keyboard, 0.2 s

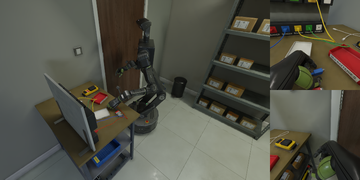R -179 788 1322, -41 71 -57, -81 -1 59, 19, tips 15 23 124, 15 71 125, 6 43 74, -10 41 66, -21 39 59. L -224 895 941, -47 78 42, 67 0 75, 16, tips 16 -25 124, 15 -69 125, 7 -43 74, -10 -40 66, -21 -39 59. Base. Camera 909, 2 60 80, 100 -3 0

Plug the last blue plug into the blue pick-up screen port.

R> x1 L> x7 thumb 0 -5 0 index 0 5 0
